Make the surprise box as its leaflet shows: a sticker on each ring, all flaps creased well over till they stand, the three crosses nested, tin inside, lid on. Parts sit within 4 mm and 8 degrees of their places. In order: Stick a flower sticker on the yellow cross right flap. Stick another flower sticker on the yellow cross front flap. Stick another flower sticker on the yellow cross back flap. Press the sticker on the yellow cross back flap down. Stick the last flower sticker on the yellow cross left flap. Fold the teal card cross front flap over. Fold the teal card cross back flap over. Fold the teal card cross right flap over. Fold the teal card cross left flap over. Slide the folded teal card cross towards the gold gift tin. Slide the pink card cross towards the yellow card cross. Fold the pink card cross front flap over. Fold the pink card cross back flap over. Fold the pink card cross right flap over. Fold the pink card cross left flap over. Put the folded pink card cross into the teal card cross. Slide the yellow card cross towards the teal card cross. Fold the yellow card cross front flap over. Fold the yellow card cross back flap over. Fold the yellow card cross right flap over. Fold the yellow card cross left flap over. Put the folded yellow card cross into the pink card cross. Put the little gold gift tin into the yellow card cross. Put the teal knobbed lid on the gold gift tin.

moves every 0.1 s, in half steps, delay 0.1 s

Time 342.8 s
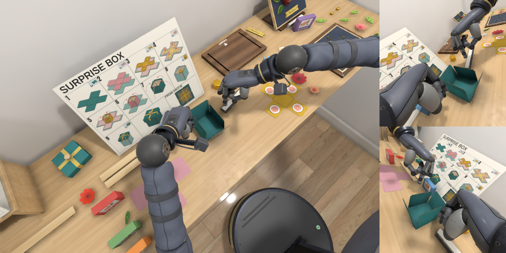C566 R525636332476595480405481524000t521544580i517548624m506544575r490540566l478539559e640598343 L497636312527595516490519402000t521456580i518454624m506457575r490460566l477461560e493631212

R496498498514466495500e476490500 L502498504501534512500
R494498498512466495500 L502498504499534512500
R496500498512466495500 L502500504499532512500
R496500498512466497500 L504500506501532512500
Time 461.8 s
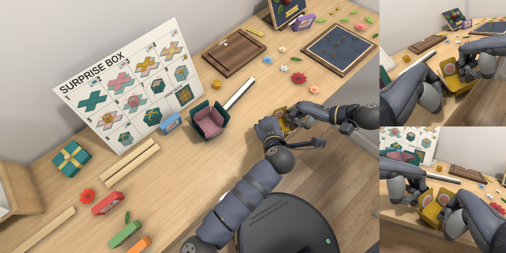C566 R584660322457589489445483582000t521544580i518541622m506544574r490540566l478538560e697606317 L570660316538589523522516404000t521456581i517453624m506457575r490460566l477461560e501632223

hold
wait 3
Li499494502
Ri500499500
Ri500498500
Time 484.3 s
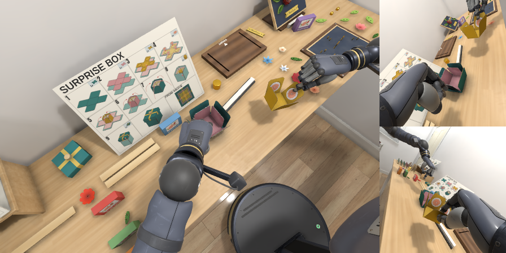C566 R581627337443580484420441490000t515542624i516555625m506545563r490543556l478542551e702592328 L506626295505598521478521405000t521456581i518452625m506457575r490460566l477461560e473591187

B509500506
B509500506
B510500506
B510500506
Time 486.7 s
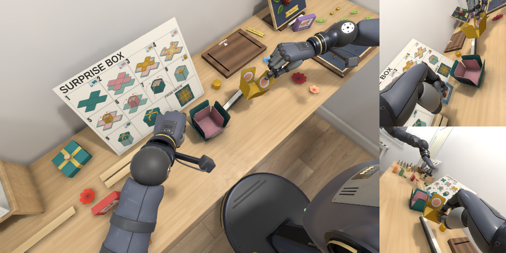C566 R561627350444580479421441484000t515542624i516555625m506545563r490543556l478542551e683592350 L489626302503598521486521403000t521456581i518452625m506457575r490460566l477461560e466591191

B508500505
B507500505
B505500503
B504500502
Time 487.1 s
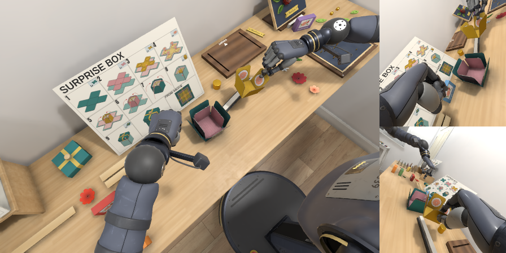C566 R557627352445580478421441482000t515542624i516555625m506545563r490543556l478542551e679592354 L486626303503598521487521403000t521456581i518452625m506457575r490460566l477461560e465591192

hold
hold
hold
R468500478500494500500
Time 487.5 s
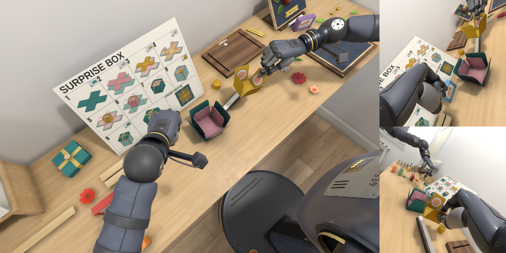C566 R557627353445580478421441482000t515542624i516555625m506545563r490543556l478542551e678592355 L486626303503598521487521403000t521456581i518452625m506457575r490460566l477461560e465591192

R435500459500488500500
R420502452500486500500
R422500452500486500500e421508538
R424500451500486500500e416504534
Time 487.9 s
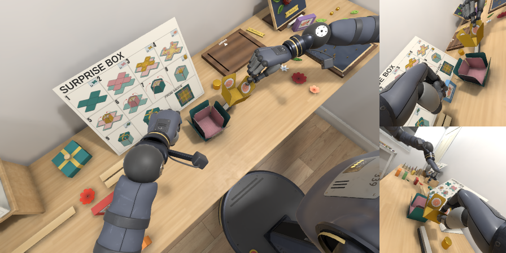C566 R543627344447580473423441475000t515542624i516555625m506545563r490543556l478542551e667595361 L486627303503598521487521403000t521456581i518452625m506457575r490460566l477461560e465591192

R426500451500486500500e412506529
R426500451500486502500e409506523
R431500455500488502500
R456500473
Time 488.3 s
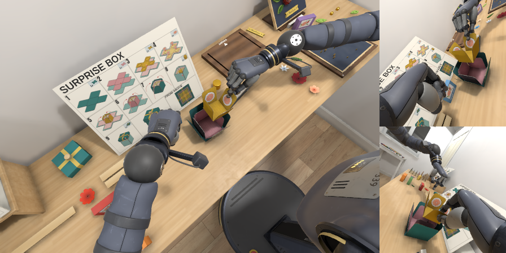C566 R527628333450580467427441467000t515542624i516555625m506545563r490543556l478542551e648596367 L486626303503598521487521403000t521456581i518452625m506457575r490460566l477461560e465591192

R487500491502498500500
hold
hold
hold
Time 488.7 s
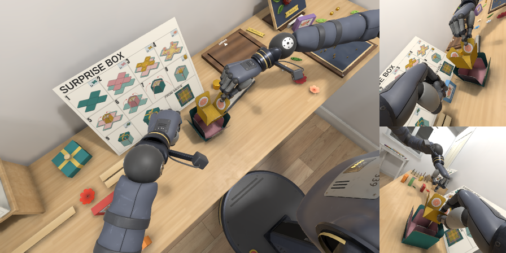C566 R523628330451581467427441465000t515542624i516555625m506545563r490543556l478542551e641596369 L486626303503598521487521403000t521456581i518452625m506457575r490460566l477461560e465591192

hold
hold
R500498500
R500500500
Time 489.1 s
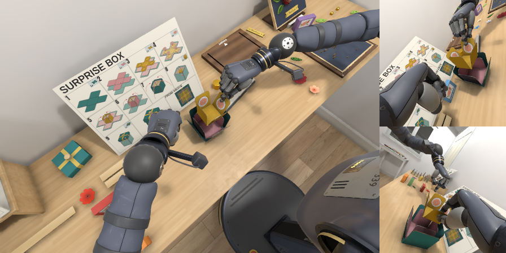C566 R523628330451581467427441465000t515542624i516555625m506545563r490543556l478542551e641596369 L486626303503598521487521403000t521456581i518452625m506457575r490460566l477461560e465591192

R498504498504498496500
R496512496507498491500
R496522498
R498532500504500498500
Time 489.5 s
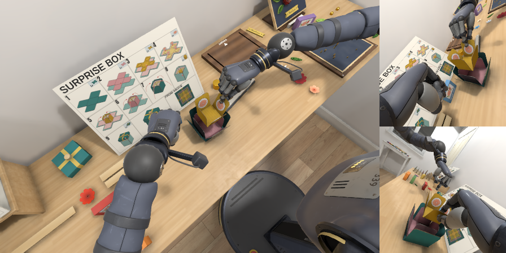C566 R523629330454583469426445462000t515542624i516555625m506545563r490543556l478542551e640594369 L486626303503598521487521403000t521456581i518452625m506457575r490460566l477461560e465591192

R496534494505500492500
R491530489509500485500
R487522487513500481500t501508497i502490496
R487516489514500479500e448420508
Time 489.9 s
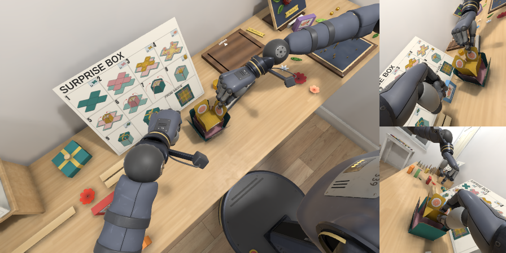C566 R522637329461588474422453460000t515542624i516555625m506545563r490543556l478542551e635592370 L486626303503598521487521403000t521456581i518452625m506457575r490460566l477461560e465591192

R489512491514500479500e446412502
R491510491514500477500
R489510491516500475500
R487512493518500475500
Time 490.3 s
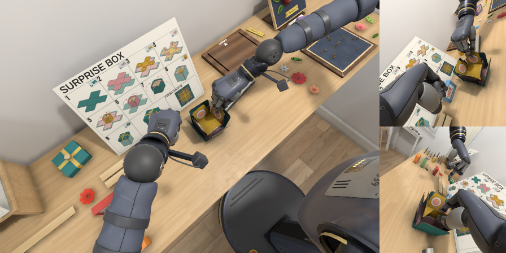C566 R520640327479597486414475455000t515541624i517554625m506545563r490543556l478542551e619570369 L486626303503598521487521403000t521456581i518452625m506457575r490460566l477461560e465590192

R483512493518500475500
R485514493516500477500
R492516499
R500520502498500502500
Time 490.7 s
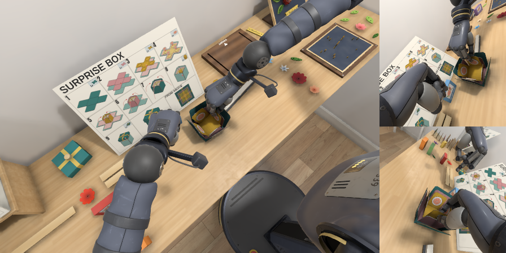C566 R517643326494600496412493453000t515541624i517554625m506545563r490543556l478542551e607560364 L486626303503598521487521403000t521456581i518452625m506457575r490460566l477461560e465590192

R506520506493500509500
R509518507495500510500
R506516506
R502514502498500502500
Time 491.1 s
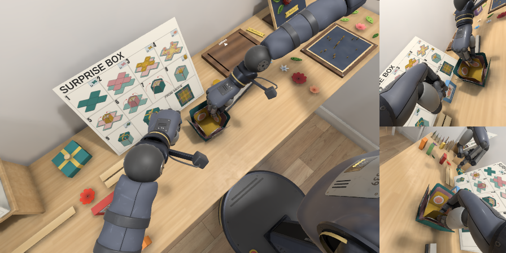C566 R518648327488599493412486454000t515541624i517554625m506545563r490543556l478542551e609565366 L486626303503598521487521403000t521456581i518452625m506457575r490460566l477461560e465590192

R498510498
R500508500500500500500 L500500500
hold
hold
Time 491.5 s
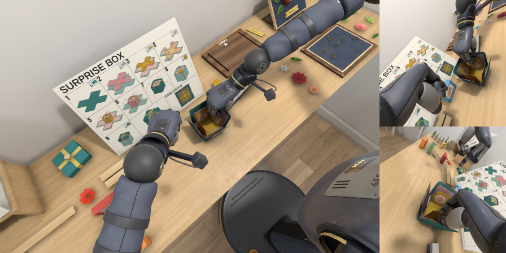C566 R518650327488599492413486454000t515541624i517554625m506545563r490543556l478542551e610567367 L486626303503598521487521403000t521456581i518452625m506457575r490460566l477461560e465590192

hold
Rt501505499i500495499
Rt500501500i500499500
Rt500499500i500501500
Rt500497499i500502499
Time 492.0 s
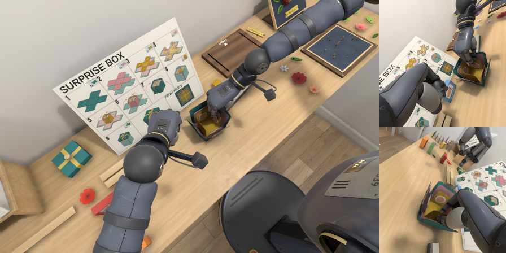C566 R518650327488599492413486454000t515540625i516555626m506545563r490543556l478542551e610567367 L486626303503598521487521403000t521456581i518452625m506457575r490460566l477461560e465590192

Rt500496499i500504499
Rt500496500
Ri500502500
hold
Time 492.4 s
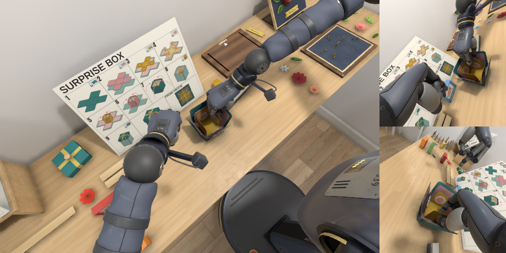C566 R518650327488599492413486454000t515536624i517558625m506545563r490543556l478542551e610567367 L486626303503598521487521403000t521456581i518452625m506457575r490460566l477461560e465590192

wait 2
R498500500
R498498498
R498494498t500498500m500500502r500499502l500499501
R500488500i499501501m500499507r500498506l501498505e498490496
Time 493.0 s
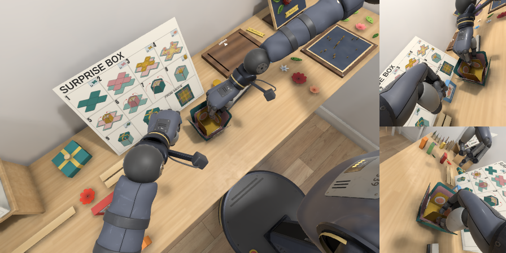C566 R518649327488599492413486454002t515535624i517559625m506545563r490543556l478542551e609567367 L486626303503598521487521403000t521456581i518452625m506457575r490460566l477461560e465590192

R502480500m500499505r500500505l500499503
R504470502i499501500m500498505r500499503l500499502
R504462504m500499504r500500502l501498503
R504460502r500500502
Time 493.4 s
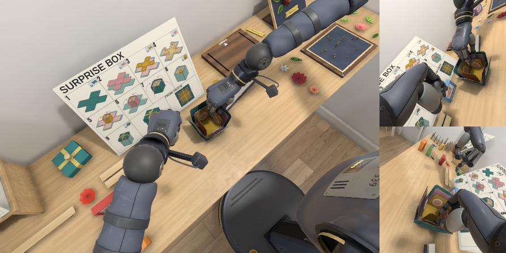C566 R518644327488599492412486454003t515533624i516560625m507543570r490541561l478540555e611564366 L486626303503598521487521403000t521456581i518452625m506457575r490460566l477461560e465591192

R502470500m500500502r500500502
R500486500m500500502r500500502l500500501
Rm500501502r500500502l500501501
Rr500500502
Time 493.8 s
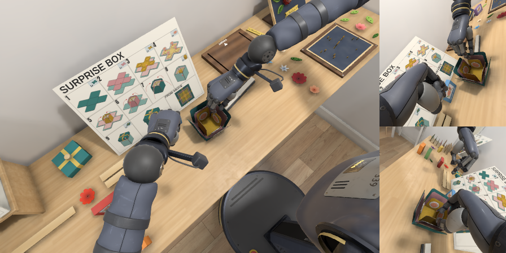C566 R519639327488599492413486454003t515533624i516561625m507543573r490541564l479538558e613562366 L486626303503598521487521403000t521456581i518452625m506457575r490460566l477461560e465591192

Rl500501501
Rr500499501
Re511530509
Re519554515
Re523562514
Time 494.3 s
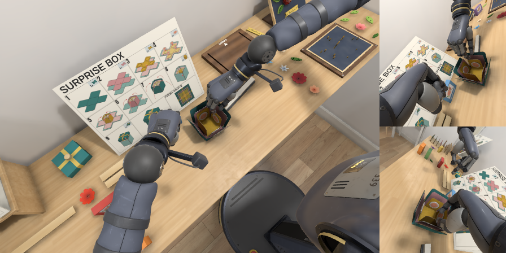C566 R518639327488599492413486453004t515533624i516561625m507544574r490540566l478539559e614564367 L486626303503598521487521403000t521456581i518452625m506457575r490460566l477461560e465591192

Re519568511
Re515568507
Re514568503
Re512572499
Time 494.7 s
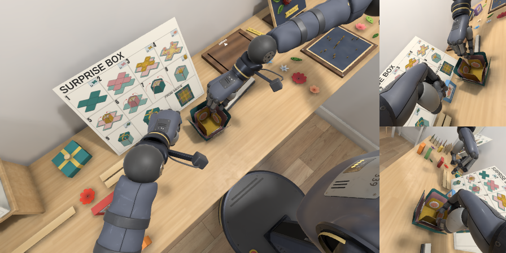C566 R519639327488599492413486454004t515533624i516561625m507544574r490540566l478539559e618579370 L486626303503598521487521403000t521456581i518452625m506457575r490460566l477461560e465590192

Re510572495
Re505568492
Re503554492
hold
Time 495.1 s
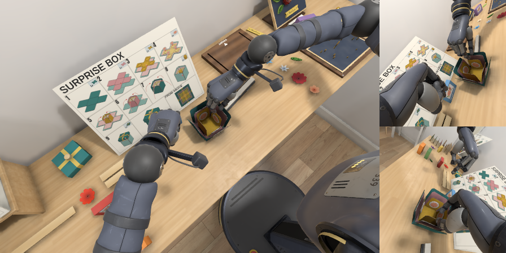C566 R519639327488599492412486454004t515533624i516561625m507544574r490540566l478539559e620595369 L486626303503598521487521403000t521456581i518452625m506457575r490460566l477461560e465591192

hold
R500500500
hold
R500498502t500496500i499503500
R501488520500506500500t500488500i499512500 L498500500500502500500
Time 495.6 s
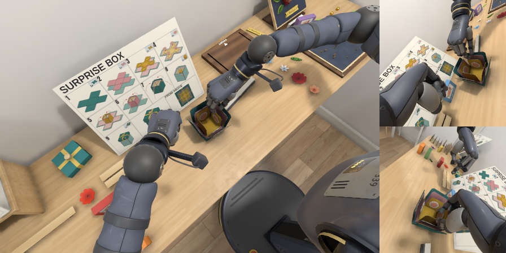C566 R519639327488599492413486454004t515533624i516561625m507544574r490540566l478539559e620597368 L486626303503598521487521403000t521456581i518452625m506457575r490460566l477461560e465591192

R503474542502516500500t500480500i499519500 L494502502500506500500
R506476552504524500500i500516500 L492502503502508500500
R506488548504532500500 L492502503502508500500
R503498544504536500500 L492502501500508500500
